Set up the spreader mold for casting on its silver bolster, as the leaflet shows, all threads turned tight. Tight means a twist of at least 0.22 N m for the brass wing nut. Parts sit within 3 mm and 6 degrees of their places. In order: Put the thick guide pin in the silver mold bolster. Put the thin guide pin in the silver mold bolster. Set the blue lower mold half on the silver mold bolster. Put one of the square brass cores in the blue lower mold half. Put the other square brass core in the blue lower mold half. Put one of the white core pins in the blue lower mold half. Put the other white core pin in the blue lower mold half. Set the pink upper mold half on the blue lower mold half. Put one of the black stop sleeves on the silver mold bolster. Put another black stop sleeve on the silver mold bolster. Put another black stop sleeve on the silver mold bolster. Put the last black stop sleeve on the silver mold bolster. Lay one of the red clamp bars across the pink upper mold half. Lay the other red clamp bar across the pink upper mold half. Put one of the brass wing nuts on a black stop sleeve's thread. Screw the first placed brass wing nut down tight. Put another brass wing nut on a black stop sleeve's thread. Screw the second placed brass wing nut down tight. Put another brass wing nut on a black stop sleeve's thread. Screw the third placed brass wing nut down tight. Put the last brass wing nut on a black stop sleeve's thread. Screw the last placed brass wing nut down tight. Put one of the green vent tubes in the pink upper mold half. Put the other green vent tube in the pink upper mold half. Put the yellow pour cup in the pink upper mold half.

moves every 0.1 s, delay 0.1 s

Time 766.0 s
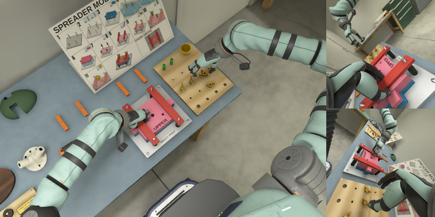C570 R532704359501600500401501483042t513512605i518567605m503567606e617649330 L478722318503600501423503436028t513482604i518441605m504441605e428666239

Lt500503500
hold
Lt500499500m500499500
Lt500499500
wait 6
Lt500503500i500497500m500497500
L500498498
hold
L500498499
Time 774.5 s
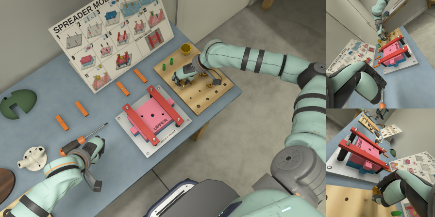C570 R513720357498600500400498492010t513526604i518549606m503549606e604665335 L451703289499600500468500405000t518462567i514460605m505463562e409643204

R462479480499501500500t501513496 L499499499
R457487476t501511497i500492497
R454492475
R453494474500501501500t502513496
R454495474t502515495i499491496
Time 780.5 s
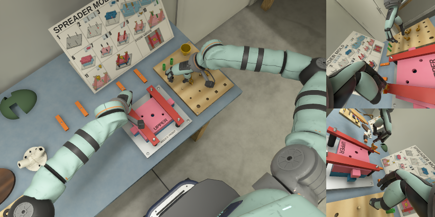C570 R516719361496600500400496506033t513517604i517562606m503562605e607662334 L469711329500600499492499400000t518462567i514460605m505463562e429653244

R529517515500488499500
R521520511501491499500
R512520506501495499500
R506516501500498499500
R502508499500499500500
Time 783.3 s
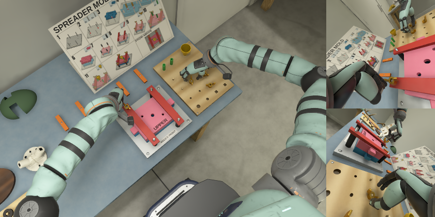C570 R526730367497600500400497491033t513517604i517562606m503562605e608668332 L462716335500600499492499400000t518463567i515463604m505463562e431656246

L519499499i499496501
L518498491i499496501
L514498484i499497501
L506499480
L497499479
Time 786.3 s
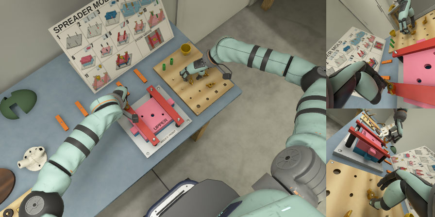C570 R526730367497600500400497491033t513517604i517562606m503562605e608668332 L466717336500600500492500400000t518463567i515461604m505463562e433656247

L515499485i500499501
L507499480i499500500
L498499479i500501500
L490499483500500500500i500503499e489496489
L483499489
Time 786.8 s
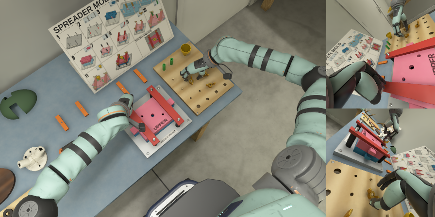C570 R526730367497600500400497491033t513517604i518562606m503562605e609668332 L468717328500600500492500400000t518463567i514456606m505463562e428655243

L481499497
L481498505i500502499
L487498513i500503499
L494499517i500502499
L503499517
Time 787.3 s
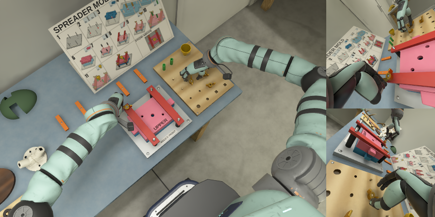C570 R526730367497600500400497491033t513517604i518562606m503562605e608668332 L460717332500600500492500400000t518463567i515464603m505463562e429655243

L511499514
L517499507i499496502
L520498499i499495502
L518498491
L515499485i499496501
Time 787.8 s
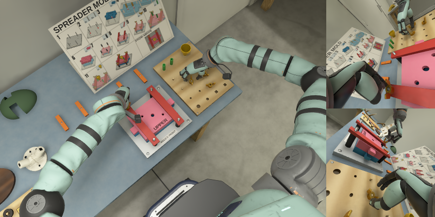C570 R526730367497600500400497491033t513517604i518562606m503562605e609668332 L468717335500600500492500400000t518463567i514459605m505463562e433655247

L507499481i500498500
L499499479501500500500i500501500
L495500484506500499500i500502499
L494501490512500498500i500505498
L491502494514500499500i501506498
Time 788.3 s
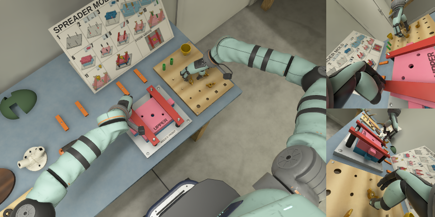C570 R526730367497600500400497491033t513517604i518562606m503562605e609668332 L468718328501600509492509401000t518463567i514457605m505463562e426658240

L488501495514500499500i501504498
R500498499 L487501499511500499500i500501499
L488500502507500499500i500501499
L491500502i500500499
hold
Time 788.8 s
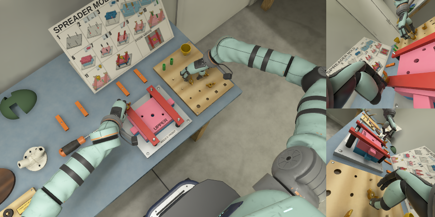C570 R526730367497600500400497491033t513517604i518562606m503562605e608668332 L464718328502597525492525404000t518463567i515464603m505463562e423665233

hold
Li499498501
Li499497501
L496500502i499496501
L494500504e501496504
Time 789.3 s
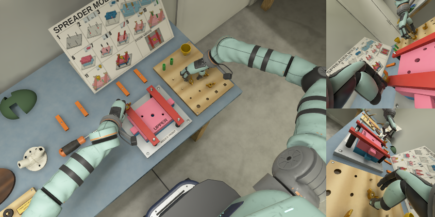C570 R526730367497600500400497491033t513517604i518562606m503562605e608668332 L463718328502597525492526404000t518463568i515465603m505463562e423665233

L493500506i499494502e502496506
L493501509e504498506
L493501511i498492503e506498509
L494502513i498490503e506499509
L495502511i497487504e505500507
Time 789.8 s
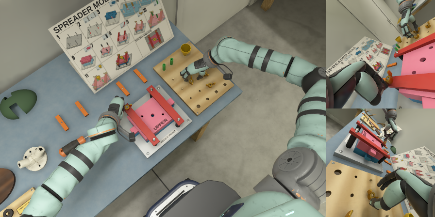C570 R526730366497600500400497491033t513517604i518562606m503562605e608669332 L462718332502597525492526404000t518465568i517471600m505463562e424664236

Li497484506e503500504
Lt500498500i496483506
Li496481506
L496501505i496480507
L498498496498499500500i496478507
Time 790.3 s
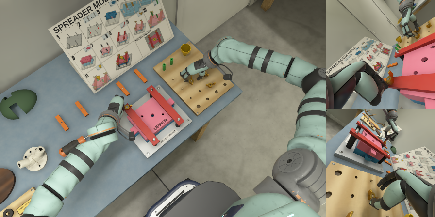C570 R526730366497600500400497491033t513517604i518562606m503562605e608669332 L462718332502597526492526404000t518465568i516470600m505463562e424664236

L501495488496499501500i496477507
L501495491i496480505
Li497482503
L500496498
Li497485502
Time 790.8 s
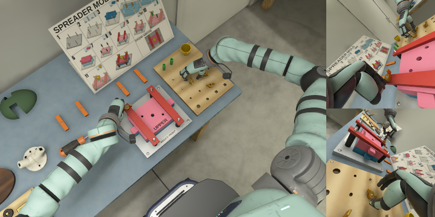C570 R526730367497600500400497491033t513517604i518562606m503562605e609668332 L462718328501597522492522403000t518463568i514456606m505463562e422662234

R500500499t500503500i500496500m500498500 L500495500i497487502
R500506499t500505500i500494500m500495500 L500489501
R500511498500500499500i500494500 L499483499500501500500
R500512498t500504500i500494500m500495500 L495480486498503500500
R501510499t500504500i500494500m500495500 L491482471495505500500i499495501
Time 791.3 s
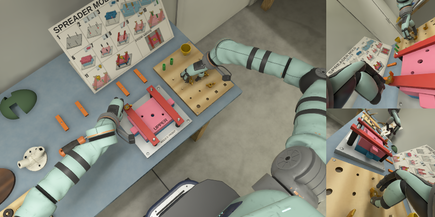C570 R526735367498600499400498491022t513522604i517556606m503557605e608671332 L461713326501598521490521403000t518463568i512447607m505463562e420658232

R500505498t500504500i500494500m500495500 L488484461494507500500i501506499e483469476
Rt500504500i500493500m500495500 L487486456493508501500i501509498
Rt500504500i500493499m500495500 L487487455492508501500i501509498
Rt500505500i500499499m500495500 L488487456492508501500i501506499
Rt500501500i500497499m501500500 L488487458492508502500i501504499
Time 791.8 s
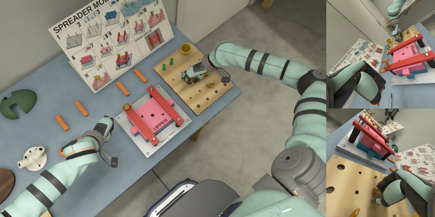C570 R526736366498600500400498491012t513525605i518549606m503550606e607672331 L455706303501600509477509403000t518463568i514456606m505463562e412642216

Rt500507498i500493498m500499499 L489489461493507502500i501504499
Rt501513496i499489497m500497498 L492494470494505501500
Rt501514495i499488496m500495498 L495498480496504500500
Rt501514495i499488496m500494498 L497499489
hold
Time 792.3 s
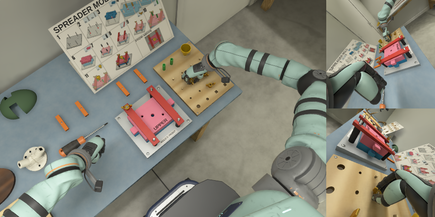C570 R526736366498600500400498491009t513527604i518548606m503550605e607672331 L451703289500600501468501405000t518463568i515460605m505463562e410635205

L501499499499500501500
R501497499
R501489499t501516494i499488495
R500479498m501494497
R497469493t502516495
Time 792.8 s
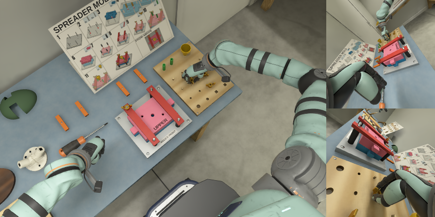C570 R526732366498600500400498491008t513528604i518547606m503550605e608669332 L451704289499600500468500405000t518463568i515460605m505463562e410635206

R492463485
R486468473
R480476464500501500500
R477484458
R475489455
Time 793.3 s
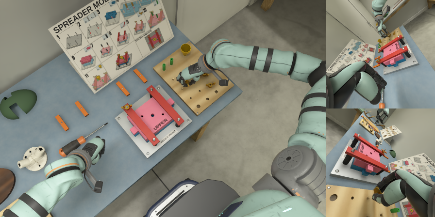C570 R518718351498600501400498492007t513528604i518545605m503551605e610661333 L451704289499600500468500405000t518463568i515460605m505463562e410635206

R475491454m500492497 L500499499
R475493453500501500500
R475493453
R474493453499501501500
R474493453499501501500
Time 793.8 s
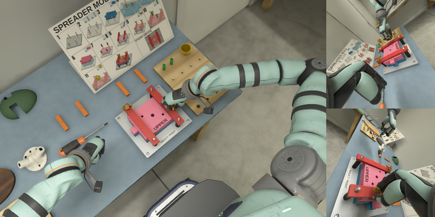C570 R503715326498600501400498494007t513528604i518545605m503550606e600665336 L451704289499600500468500405000t518463568i515460605m505463562e410635206

R475494454
R476494455500501500500
R478495458
R485500470
R492505484
